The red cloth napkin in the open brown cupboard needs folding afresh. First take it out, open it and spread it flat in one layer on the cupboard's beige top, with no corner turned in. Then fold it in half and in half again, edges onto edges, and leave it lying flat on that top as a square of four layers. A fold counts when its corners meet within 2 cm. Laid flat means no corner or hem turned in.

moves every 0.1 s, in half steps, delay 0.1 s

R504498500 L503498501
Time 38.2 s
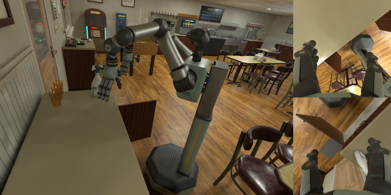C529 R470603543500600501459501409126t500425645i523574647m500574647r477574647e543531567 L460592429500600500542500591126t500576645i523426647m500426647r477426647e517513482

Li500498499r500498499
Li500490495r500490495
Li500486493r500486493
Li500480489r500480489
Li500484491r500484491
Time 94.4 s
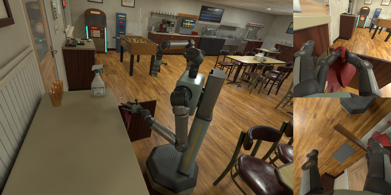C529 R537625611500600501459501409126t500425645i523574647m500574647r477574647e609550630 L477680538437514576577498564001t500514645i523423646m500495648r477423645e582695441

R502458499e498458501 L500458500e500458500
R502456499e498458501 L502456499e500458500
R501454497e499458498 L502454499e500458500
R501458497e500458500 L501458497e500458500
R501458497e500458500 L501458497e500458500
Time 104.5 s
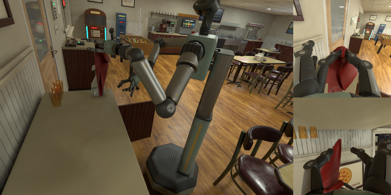C529 R467615487429536439565500424044t500468645i523598633m500530646r477598633e532551598 L436542477429504570570499571001t500514645i523423646m500495648r477423645e531594403

Ri500504496
L504498500
Rr500504496
hold
hold
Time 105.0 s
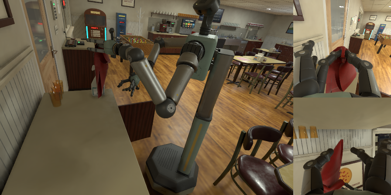C529 R467615487429536439565500424044t500468645i523598633m500530646r477597634e532551599 L436542477429504570570499571001t500514645i523423646m500495648r477423645e531594403

Ri500504496
hold
Rr500504497
hold
Ri500504496
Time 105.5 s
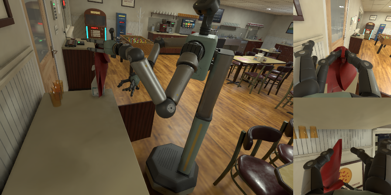C529 R467615487429536439565500424044t500468645i523598633m500530646r477598633e532551598 L436542477429504570570499571001t500514645i523423646m500495648r477423645e531594403

Rr500504496
hold
Rr500504497
Ri500506494
hold
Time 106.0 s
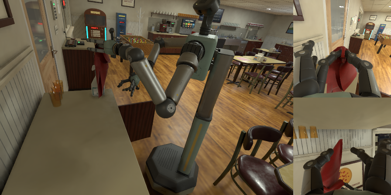C529 R467615487429536439565500424044t500468645i523598633m500530646r477600631e532551598 L436542477429504570570499571001t500514645i523423646m500495648r477423645e531594403

Rr500501499
Ri500504496
hold
hold
hold
